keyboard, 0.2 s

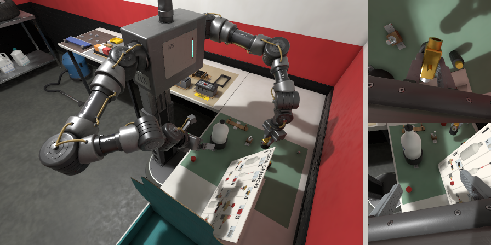R 57 605 454, 58 69 43, 75 -25 -61, 110. L 436 781 584, -1 100 1, 31 2 -95, 26. Base. Camera 907, -1 73 68, 100 1 0

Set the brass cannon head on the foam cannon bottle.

R> d7 f19 w17 k8 q8 l9 L> a27 r22 w8 e14 j1 x25
